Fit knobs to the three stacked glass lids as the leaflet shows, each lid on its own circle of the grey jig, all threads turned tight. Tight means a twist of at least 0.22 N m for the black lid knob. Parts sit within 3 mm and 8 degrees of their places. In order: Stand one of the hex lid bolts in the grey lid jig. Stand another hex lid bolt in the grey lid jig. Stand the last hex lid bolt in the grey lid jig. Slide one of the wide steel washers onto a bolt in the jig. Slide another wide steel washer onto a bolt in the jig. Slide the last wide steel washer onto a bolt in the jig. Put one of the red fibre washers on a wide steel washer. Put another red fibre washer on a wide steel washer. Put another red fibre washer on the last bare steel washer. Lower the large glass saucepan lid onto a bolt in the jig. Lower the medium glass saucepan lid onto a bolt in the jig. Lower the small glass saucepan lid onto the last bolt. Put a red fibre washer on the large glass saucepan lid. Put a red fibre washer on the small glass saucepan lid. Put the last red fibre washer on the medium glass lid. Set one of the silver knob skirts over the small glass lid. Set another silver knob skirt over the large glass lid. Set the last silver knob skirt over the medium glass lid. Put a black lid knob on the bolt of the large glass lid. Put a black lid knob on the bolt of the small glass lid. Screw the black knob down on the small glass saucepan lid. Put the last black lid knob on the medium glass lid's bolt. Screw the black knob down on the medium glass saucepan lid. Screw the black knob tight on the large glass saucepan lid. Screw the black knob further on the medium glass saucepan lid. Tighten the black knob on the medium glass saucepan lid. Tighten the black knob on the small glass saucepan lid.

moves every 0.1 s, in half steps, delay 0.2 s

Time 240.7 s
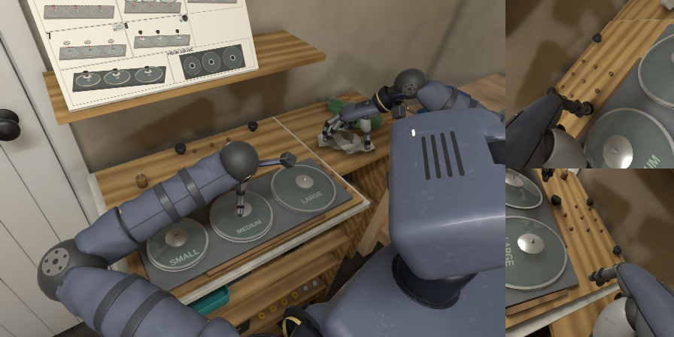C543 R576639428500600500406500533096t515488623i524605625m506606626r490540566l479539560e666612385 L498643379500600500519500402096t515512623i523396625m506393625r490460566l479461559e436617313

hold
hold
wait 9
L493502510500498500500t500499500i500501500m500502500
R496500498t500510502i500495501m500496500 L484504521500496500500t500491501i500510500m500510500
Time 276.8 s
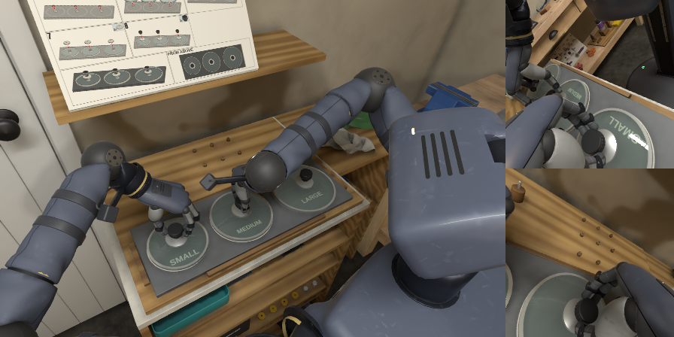C543 R501648376500600500460500592031t515523624i523570625m506569625r490542556l478541551e574583403 L465648355500600499404499472031t516477624i524431625m506431625r490459557l478459551e425615277

R503500499500388500500i500501500r500500501e597538537 L502498501502404501500t500501500i500498500r500500503l500501502
R500500500499394502500m500501500r500499502l500499504e583528524 L502498501503412499500m500499500r500501504l500501503
R500500500497402501500t501500500i501501500r500499506l500499503 L500498500503418499500
R500498500497410501500r500499505l501497504e543526511 L501500498501424498500r500500505l501501505
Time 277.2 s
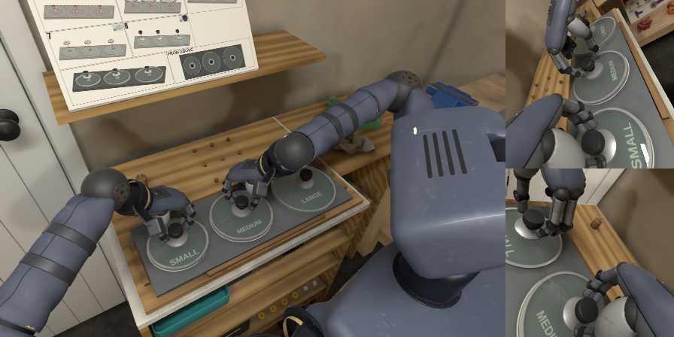C543 R502648376501600501406501534036t514521624i523572625m506572625r490541557l478541552e593589410 L465648355500600500446499416036t516479624i524427625m506428625r490459559l478459553e426612262

R498498499497416501500l501499504 L500500500500424500500e501488494
R497500501499418502500r500500502l501500504e508550512 L500500500500420500500r500500504l500501504
R499500502497416501500r500500502e487582514 L500498500500416500500t499500500l500500502
R499502502497408501500r500500502l500500502e467592510 L500500500500408500500r500500502l500500501
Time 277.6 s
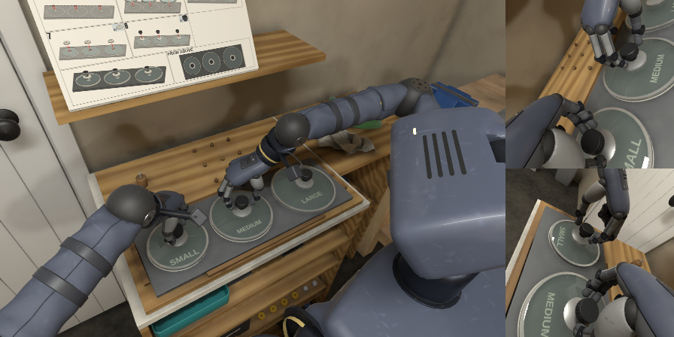C543 R501647376501600501404501471036t515521624i524573625m506572625r490540563l479539558e599597412 L465648355500600500500500400036t516479624i524427625m506428625r490460564l479461558e426610260

R499502502498398499500r500500502 L501500503500400500500
R500500500500390500500r500500502 L501500503500394500500
R499498497499400502500t500505500i500495500m500495500 L500500500500406500500t500495500i500505500m500504500
R499500497500440500500 L500500500499446502500
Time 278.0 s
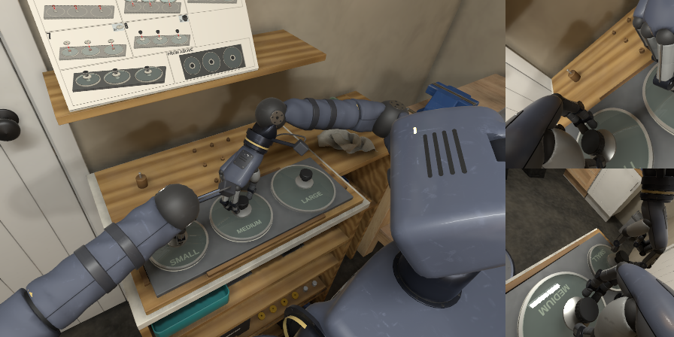C543 R502648377501600500439500420036t515521624i524573625m506572625r490540565l479539559e592610413 L465648355501600500558500419036t515479624i524427625m506428625r490460566l478461559e425608271

Ri500495500m501495500 L501500498497482501500i500505500m500504500
Rt500499500i500495500m501495500 Lt500501500i500505500m500504500
R500500500500500500500i500495500m501500500 Li500501500m500505500
Rt500501500i500499500m500499500 Lt501496499i499502499m500500499
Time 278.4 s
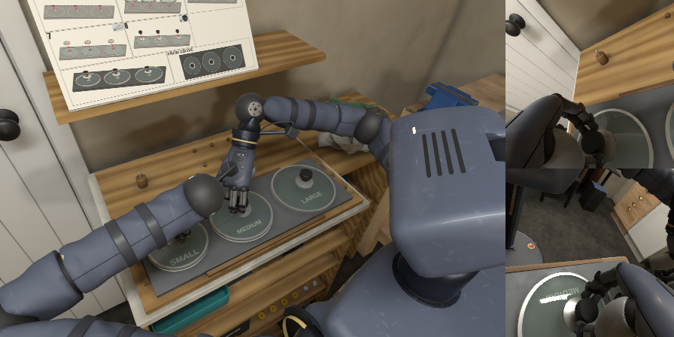C543 R502648376500600500472500404028t515524625i524567626m507567626r490540566l479539560e581613411 L465648355500600501582500443029t515476624i524432626m506432625r490460566l478461559e426606285

R500500500500514500500t500508499i499499499m499498499r500500499l500500499e514490504 L500500500498514499500t501490498i499503499m500500499r500500498l500500499e498496484
R500500500502558501500t500511498i499498499m499496498r500500497l500500497 L500500500498552499500t501490498m500501499r500500497l501500497
R502500501502594501500i499497499l501500497 L500500500500588500500r500500497
R502498501500604500500t502509498i499496499m500495498r500500497e574466511 L501500498502600501500i499505499m500503500r500500497l501499497
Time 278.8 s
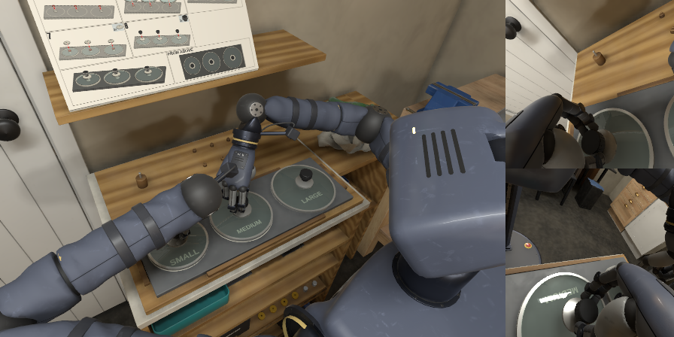C543 R501648376500600500464500407027t515525625i524566625m506567626r490540565l479539559e582613411 L465648355500600499577499436028t515475624i524432625m506432625r490460565l478461559e426606284

R500498500499600502500t502510498i499495499m500494498r500500497l501501498e560440503 L501500498502600501500t500491498i499506498m500504499r500500497
R500500500499592502500t502511498i499494499m500493498l501500498 L500500500501592498500t499490498i499507498m500505498r500500497l500500498
R502498501499586502500r500500497l500500498 L500500500501584498500r500500497l500500498
R500498500500584500500l500500498e507438490 L499500502501580498500m500504499l500500498
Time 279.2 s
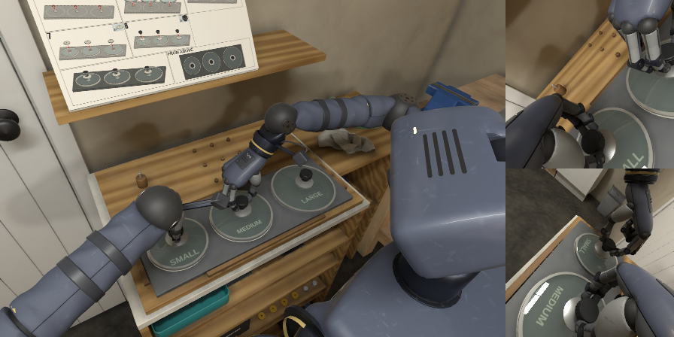C543 R502648376500600500407501463026t515526624i524566625m506567625r490540561l479540555e598601413 L465648355499600499509499400027t516474624i523432625m506432625r490460561l479460555e426610262

R500500500500584500500r500501497l500500498e487436485 L499500502501576498500r500499497l500499498
R500500500500586500500 L500500500501574498500
R500500500500590500500l500501498 L500500500503576499500
R500500500500598500500e430458475 L500500500500582500500r500499499l500499499e496504538
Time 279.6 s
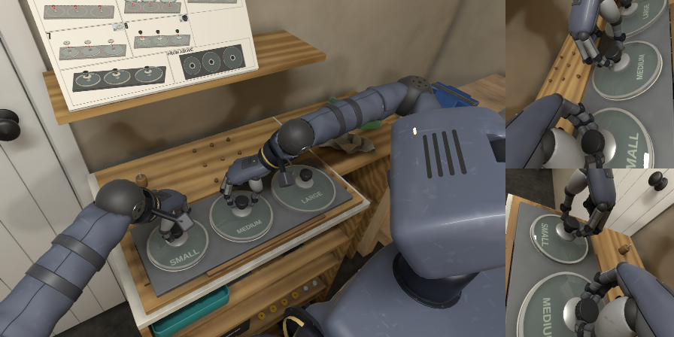C543 R502648376500600500401500515026t515526624i524566626m506567625r490540558l479540553e598592411 L465648355500600499460499408027t515474624i523433625m506433625r490459558l479459552e426612260

R500500500500608500500r499501499 L500500500500592500500
R500500500500614500500e397464456 L500500500500602500500
R500500500500616500500 L499500502500606500500i500506499r499499499
R500498500501596498500t501506499i500497499m500497499l500501500 L501500503500588500500t500494499i500503499m500502499
